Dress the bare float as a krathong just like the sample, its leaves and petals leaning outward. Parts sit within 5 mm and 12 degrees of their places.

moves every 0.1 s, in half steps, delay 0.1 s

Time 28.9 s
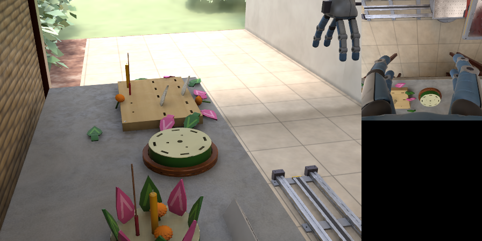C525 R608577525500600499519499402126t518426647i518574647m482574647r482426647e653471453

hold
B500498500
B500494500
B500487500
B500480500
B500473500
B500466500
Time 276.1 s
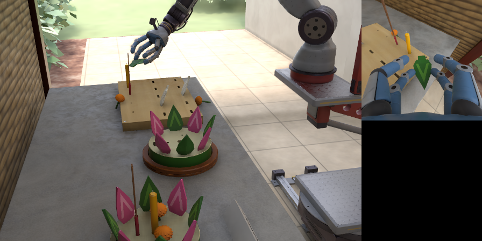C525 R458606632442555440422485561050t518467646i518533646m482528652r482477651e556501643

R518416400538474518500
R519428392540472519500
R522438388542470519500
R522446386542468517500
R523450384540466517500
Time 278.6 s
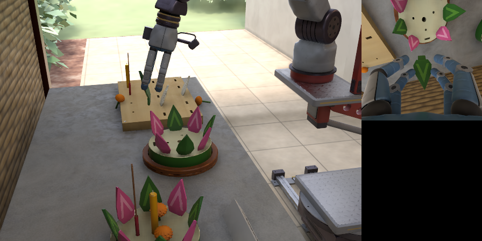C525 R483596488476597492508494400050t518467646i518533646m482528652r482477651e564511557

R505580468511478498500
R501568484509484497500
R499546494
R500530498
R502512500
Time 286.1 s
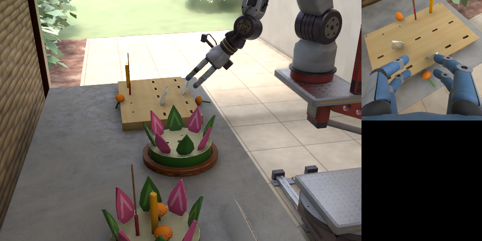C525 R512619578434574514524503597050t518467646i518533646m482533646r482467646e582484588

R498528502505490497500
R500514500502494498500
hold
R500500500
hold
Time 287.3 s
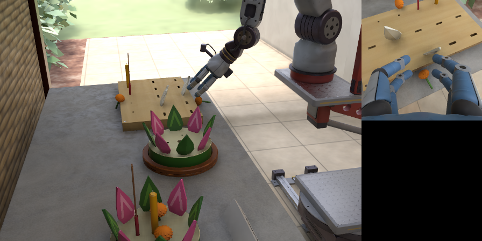C525 R513626579434574513519500598045t518469646i518530646m482530646r482470647e574489584

R501534504m500499500
R500524500
R500514500
R500506500
Rm500501500
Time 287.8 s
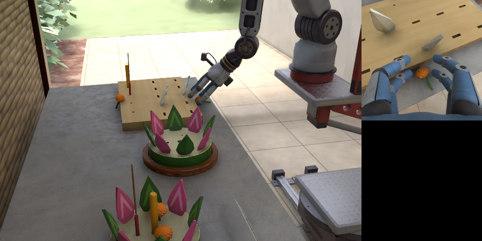C525 R513632580434574513519500598045t518470646i518530646m482529647r482470646e569493582

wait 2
Rm500497501r500503501
hold
Rm500497501r500503501
Rm500497501r500503501
Rm500497501r500503501
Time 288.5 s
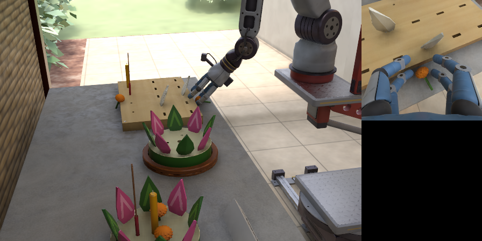C525 R513632580434574513519500598045t518470646i518530646m482527648r482473647e569493582

Rm500497501r500503501
Rm500496501r500503501
Rm500495500r500504500
Rm500494500r500505500
Rm500494499r500505500
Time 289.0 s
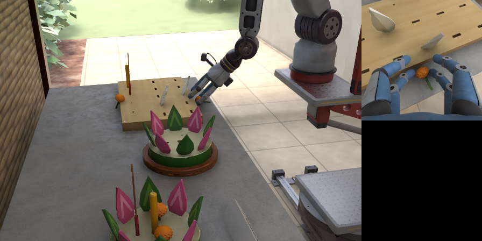C525 R513632580434574513519500598045t518470646i518530646m482522649r482478649e569493582

Rm500493499r500505500
Rr500506499
hold
R500494500
R500484500
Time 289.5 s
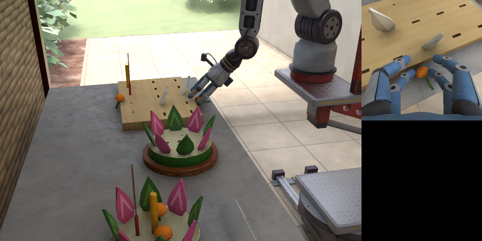C525 R513632580434574513519500598045t518470646i518530646m482521649r482478649e569493582

R500468500
R500452500
R501444492496504497500
R505450479490510496500
R509458455481520493500
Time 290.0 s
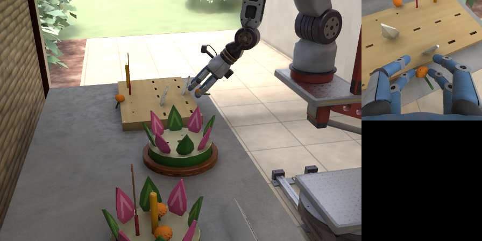C525 R513623579435575512521502598045t518470646i518530646m482520649r482478649e580485587

R517460434471528489500
R519460418462536486500
R520462412460542483500
R520466412458546481500
R520470414461548480500
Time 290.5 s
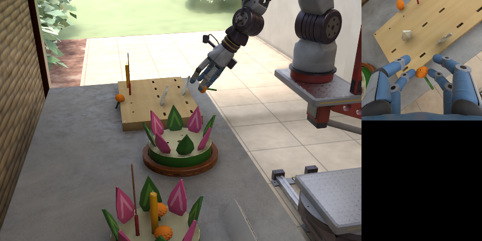C525 R517613561446584508549524584045t518470646i518530646m482520649r482478649e591480588

R520474416461550478500
R519476418463552476500
R521478418463554476500
R519480420466556474500
R519482422470558475500
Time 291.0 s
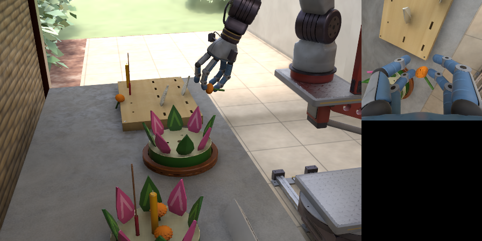C525 R522607540463593500584533544045t518470646i518531646m482520649r482478649e592481585

R518484424472558473500
R518486424474558472500
R518486426476560470500
R518488426478560470500
R516488426480560471500
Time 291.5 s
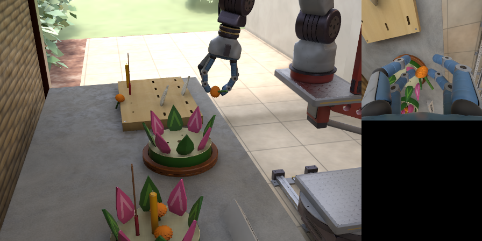C525 R527603518485598491598513484045t518470646i518531646m482520649r482478649e589484579

R516490428483560469500
R516492426487560468500
R516494426489558466500
R516496424491558466500
R516498426494558465500
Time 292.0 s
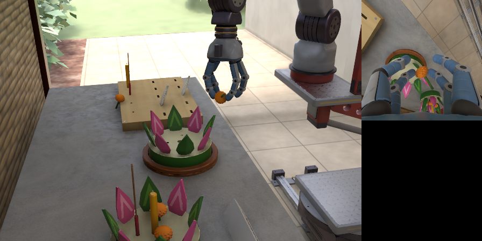C525 R531601501503599484580488441045t518470646i518531646m482520649r482478649e583490570

R516500426496560463500
R516504424498558463500
R517506422500558462500
R519510420504556462500
R517516420506556461500
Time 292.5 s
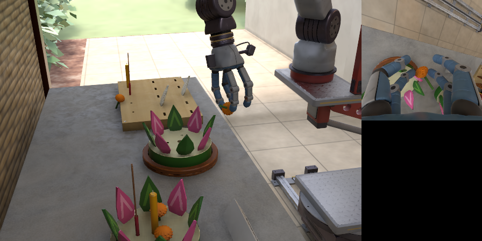C525 R535601481523594475533468411045t518470646i518531646m482520649r482478649e575501560

R519522418509554459500
R517532420511554459500
R519540420513552459500
R517554422515552458500
R513568431515548458500
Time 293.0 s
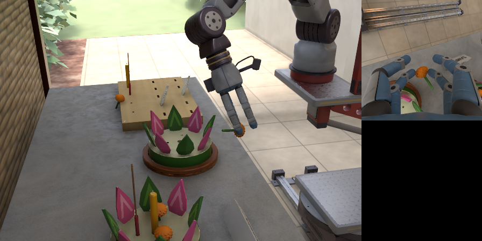C525 R540610459543584468474478406045t518470646i518531646m482520649r482478649e567519547

R511578447514542462500
R508580465513536468500
R503574478512528474500
R502558490509520481500
R500540498504510488500
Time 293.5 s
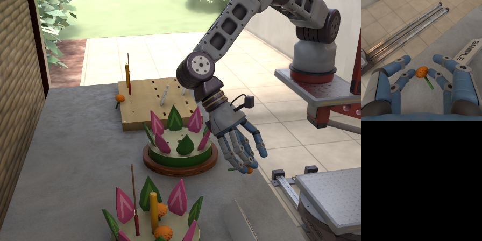C525 R542626450554576464446498416045t518470646i518531646m482520649r482478649e561538539

R500524500
R500512500
R500504500
hold
hold
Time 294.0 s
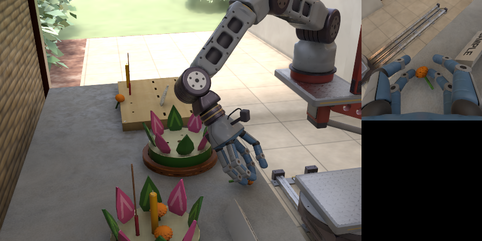C525 R542631450556574463444501417045t518470646i518531646m482520649r482478649e560540539

hold
R500502500
R500504500
R500506500
R500506500
R500506500
R500506500
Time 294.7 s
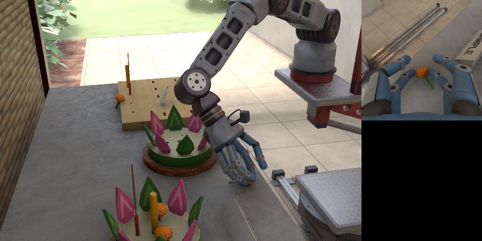C525 R542632450556574463444501417045t518470646i518531646m482520649r482478649e560541538

R500504500
hold
hold
Rm500505500r500495500
hold
Rr500495500
